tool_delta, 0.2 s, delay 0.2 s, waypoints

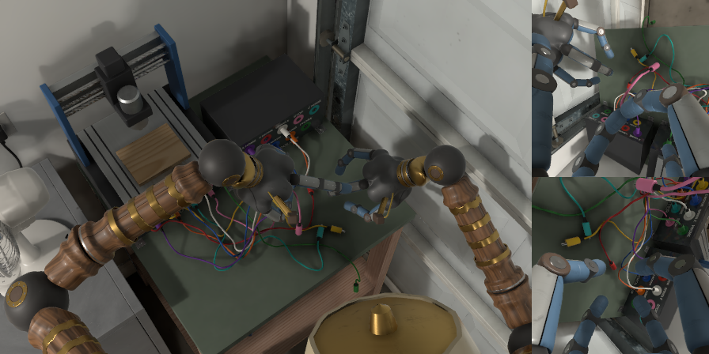R 149 1328 734, -63 74 24, -23 -47 86, 62, tips 0 -41 179, 41 0 179, 0 41 179, -40 0 179. L 16 1181 656, 43 85 30, -9 37 -93, 0, tips 0 14 163, 123 0 175, 0 -2 163, -116 0 177. Base. Camera 2301, -3 87 50, 100 3 0

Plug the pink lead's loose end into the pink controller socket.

R569492477515530466501t500500500i500500500m500500500r500500500 L500500500500499501500t500493494i506500495m500510492r500500500 B500500500
